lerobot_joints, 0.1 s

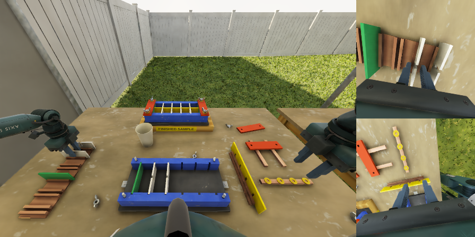R joints 133 93 -119 131 -83 101 -50, 298 -366 217, 1 0 -100, -100 0 -1, 36. L joints 93 66 -116 74 -82 69 95, 470 499 53, -1 0 -100, 100 -1 -1, 25. Torso joints 456. Base. Head 0 38. Camera 116 0 534, 79 0 -62, 0 -100 0
{"right_j1.pos": 133.1, "right_j2.pos": 92.9, "right_j3.pos": -119.4, "right_j4.pos": 131.4, "right_j5.pos": -82.6, "right_j6.pos": 101.0, "right_j7.pos": -49.9, "right_grip.pos": 33, "left_j1.pos": 93.4, "left_j2.pos": 66.5, "left_j3.pos": -115.7, "left_j4.pos": 73.9, "left_j5.pos": -82.0, "left_j6.pos": 69.2, "left_j7.pos": 95.1, "left_grip.pos": 22, "t1.pos": 456.0, "forward.pos": 0.0, "left.pos": 0.0, "turn_left.pos": 0.0, "pan.pos": 0.0, "tilt.pos": 38.0}

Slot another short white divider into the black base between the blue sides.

{"right_j1.pos": 133.1, "right_j2.pos": 92.9, "right_j3.pos": -119.4, "right_j4.pos": 131.4, "right_j5.pos": -82.6, "right_j6.pos": 101.0, "right_j7.pos": -49.9, "right_grip.pos": 33, "left_j1.pos": 93.4, "left_j2.pos": 66.5, "left_j3.pos": -115.7, "left_j4.pos": 73.9, "left_j5.pos": -82.0, "left_j6.pos": 69.2, "left_j7.pos": 95.3, "left_grip.pos": 0, "t1.pos": 456.0, "forward.pos": -0.1, "left.pos": 0.0, "turn_left.pos": 0.0, "pan.pos": 0.0, "tilt.pos": 38.0}
